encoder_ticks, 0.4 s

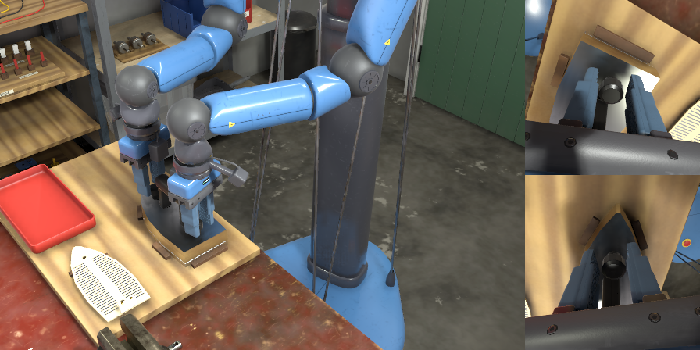R joints -6 -3 100 0 -97 -83, 419 -178 866, 0 0 -100, -100 1 0, 32. L joints -32 15 78 0 -93 -59, 460 -22 865, 0 0 -100, 100 -1 0, 32. Torso joints 785. Base. Camera 1129 570 1623, -67 -45 -59, -55 84 -1
1976,2020,3185,2049,940,1106,32,1684,2219,2936,2048,989,1382,32,785,0,0,2048

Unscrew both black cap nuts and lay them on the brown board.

1968,2007,3198,2048,939,1676,32,1685,2234,2915,2048,994,818,32,785,0,0,2048
